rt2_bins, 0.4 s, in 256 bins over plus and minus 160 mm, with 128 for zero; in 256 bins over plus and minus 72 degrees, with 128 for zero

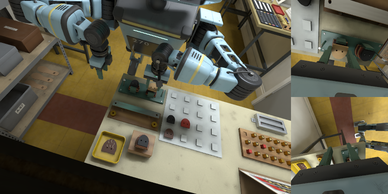R 374 -168 110, 0 0 -100, -100 0 0, 46. L 343 81 71, 0 2 -100, -1 -100 -2, 48. Base. Camera 794 61 650, -55 0 -84, -23 96 15

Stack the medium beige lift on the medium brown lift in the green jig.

0 128 128 128 128 128 128 149 128 128 120 128 128 128 163 128 128 128
